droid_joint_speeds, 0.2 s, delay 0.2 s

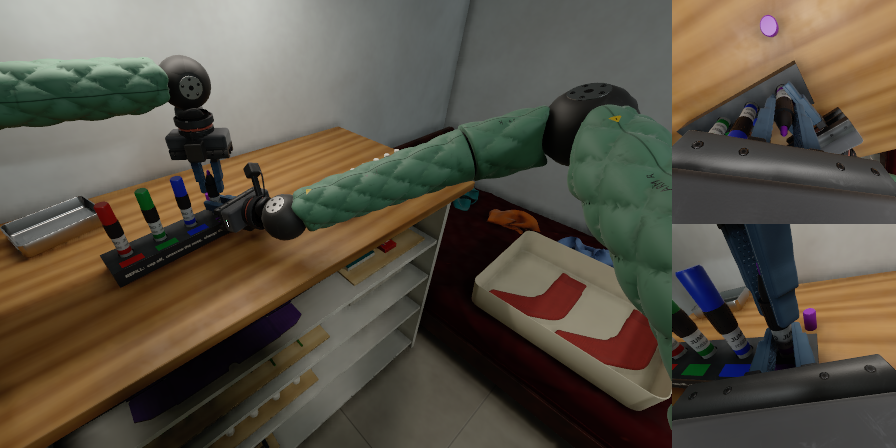R joints 99 18 -113 110 -15 -33 -65, 746 264 57, 53 83 -17, 85 -53 0, 20. L joints 111 51 -106 108 102 -87 -122, 746 262 99, 0 0 -100, 7 -100 0, 23. Torso joints 443. Base. Camera 149 2 437, 80 -1 -59, -1 -100 0

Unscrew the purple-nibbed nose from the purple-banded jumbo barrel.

[-0.01, 0.00, 0.00, 0.00, -0.01, 0.00, 0.00, 1.00, 0.09, -0.01, -0.13, 0.02, 0.03, 0.07, 2.12, 1.00, 0.005, 0.000, 0.000, 0.00]
